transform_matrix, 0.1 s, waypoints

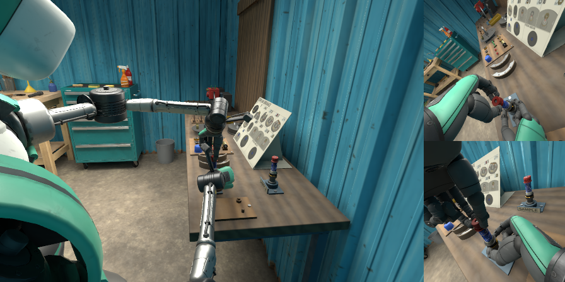R 639 153 58, 21 82 -53, 97 -25 0, 14, tips 15 27 124, 15 67 125, 6 45 63, -10 43 56, -22 42 50. L 641 157 135, -1 0 -100, -50 -86 0, 18, tips 16 -30 124, 23 -64 125, 6 -62 125, -10 -40 66, -21 -39 59. Camera 124 -395 475, 63 69 -35, 74 -67 2
right matrix: 0.134 0.967 0.215 0.639 0.508 -0.253 0.823 0.153 0.851 -0.001 -0.525 0.058; gripper: 0.014; thumb: 0.015 0.027 0.124; index: 0.015 0.067 0.125; middle: 0.006 0.045 0.063; ring: -0.010 0.043 0.056; little: -0.022 0.042 0.050
left matrix: 0.864 -0.503 -0.010 0.641 -0.503 -0.864 0.004 0.157 -0.010 0.002 -1.000 0.135; gripper: 0.018; thumb: 0.016 -0.030 0.124; index: 0.023 -0.064 0.125; middle: 0.006 -0.062 0.125; ring: -0.010 -0.040 0.066; little: -0.021 -0.039 0.059

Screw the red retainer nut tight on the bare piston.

right matrix: 0.134 0.967 0.215 0.639 0.509 -0.253 0.823 0.153 0.850 -0.001 -0.526 0.058; gripper: 0.000; thumb: 0.017 0.048 0.118; index: 0.019 0.046 0.119; ring: -0.010 0.042 0.056; little: -0.021 0.041 0.051
left matrix: 0.739 -0.674 -0.010 0.640 -0.674 -0.739 -0.003 0.157 -0.005 0.009 -1.000 0.135; gripper: 0.002; thumb: 0.016 -0.040 0.122; index: 0.023 -0.060 0.124; middle: 0.006 -0.058 0.124; ring: -0.010 -0.040 0.063; little: -0.021 -0.039 0.057
